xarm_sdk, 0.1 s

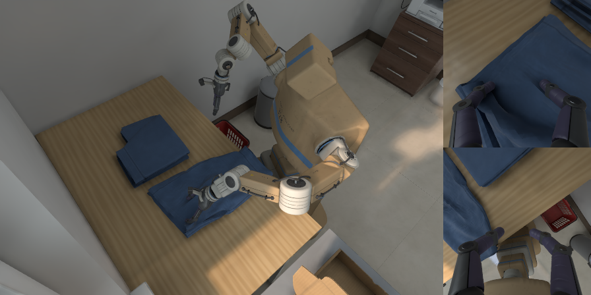R 384 -162 181, 16 6 -99, -30 -95 -11, 44, tips 0 -31 146, 0 30 147. L 594 195 22, 57 -17 -81, -28 -96 0, 79, tips 0 48 146, 0 -48 146. Base. Camera 674 733 1157, -21 -56 -80, -95 29 4
right.set_servo_cartesian([384.0, -161.8, 181.3, -173.8, -7.8, -18.6])
right.set_gripper_position(299)
right.move_thumb(0.0, -30.9, 146.2)
right.move_index(0.0, 30.0, 147.1)
left.set_servo_cartesian([594.0, 194.5, 22.3, -180.0, -36.1, -16.3])
left.set_gripper_position(535)
left.move_thumb(0.0, 48.4, 145.9)
left.move_index(0.0, -47.6, 146.4)
base.move(0.0, 0.0, 0.0)

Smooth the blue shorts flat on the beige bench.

right.set_servo_cartesian([384.0, -161.9, 181.2, -173.8, -7.8, -18.6])
right.set_gripper_position(300)
right.move_thumb(0.0, -30.2, 146.2)
right.move_index(0.0, 29.7, 147.0)
left.set_servo_cartesian([588.6, 210.0, 22.7, -180.0, -36.1, -16.3])
left.set_gripper_position(536)
left.move_thumb(0.0, 48.6, 145.9)
